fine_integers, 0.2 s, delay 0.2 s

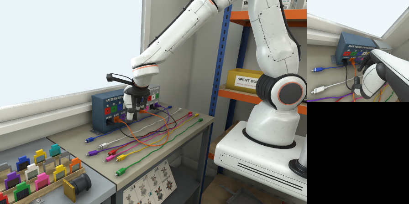R 571 194 86, 9 5 -99, 73 -68 3, 10, tips 24 44 155, 25 89 157, 9 62 105, -14 57 94, -30 56 85. Base. Camera 6 783 427, 56 -77 -30, -79 -60 6
57055,19432,8643,-28648,-12475,-1595,1007,2449,4415,15460,2471,8934,15674,901,6170,10526,-1419,5705,9384,-3010,5576,8476,0,0,0

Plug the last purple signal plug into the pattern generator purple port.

56342,29261,7143,-26431,-16174,-1260,978,2425,4384,15438,2530,8885,15614,886,6226,10530,-1433,5698,9337,-2966,5583,8490,7,3,2
